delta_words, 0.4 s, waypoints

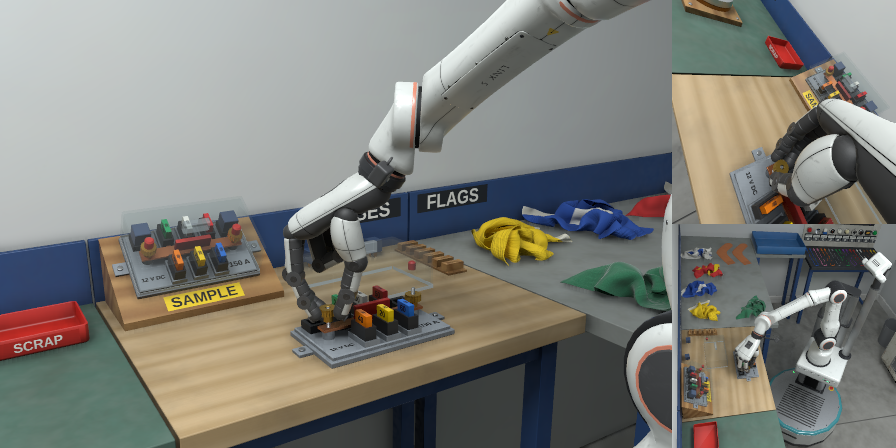R -18 352 873, 4 100 -3, -92 5 38, 15, tips 21 48 177, 34 83 178, 8 86 178, -15 61 79, -31 60 72. Base. Camera 415, 0 26 97, 100 2 0

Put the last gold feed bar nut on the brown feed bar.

R left 1 down 6 cw 10 close 15t502512497i498493498m500495498r500500500l501500500
